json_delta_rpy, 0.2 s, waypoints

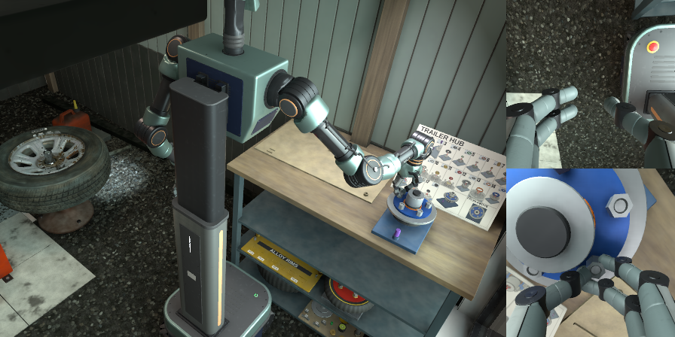R 463 -542 979, -1 1 -100, -74 68 1, 0, tips 0 -7 143, 12 16 148, -12 -5 139. L 105 329 660, -2 12 -99, -8 -99 -12, 30, tips 0 24 145, 12 -23 147, -12 -23 147. Base. Camera -906 -781 2028, 64 45 -62, 61 -79 6

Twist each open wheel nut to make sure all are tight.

{"right": {"position": {"x": -0.3, "y": -0.1, "z": 13.5}, "rotation": {"roll": -0.1, "pitch": -0.3, "yaw": 0.1}, "grip": 0.04, "thumb": {"thumb_x": 0.0, "thumb_y": -6.7, "thumb_z": 1.5}, "index": {"index_x": 0.0, "index_y": 3.3, "index_z": 0.0}, "middle": {"middle_x": 0.0, "middle_y": 3.4, "middle_z": 0.9}}, "left": {"position": {"x": -0.4, "y": 0.3, "z": 0.0}, "rotation": {"roll": -0.1, "pitch": -0.1, "yaw": 0.0}, "grip": 0.24, "thumb": {"thumb_x": 0.0, "thumb_y": 0.3, "thumb_z": 0.1}, "index": {"index_x": 0.0, "index_y": -0.3, "index_z": 0.1}, "middle": {"middle_x": 0.0, "middle_y": -0.3, "middle_z": 0.1}}, "base": {"forward": 0.1, "left": 0.0, "turn_left": 0.0}}
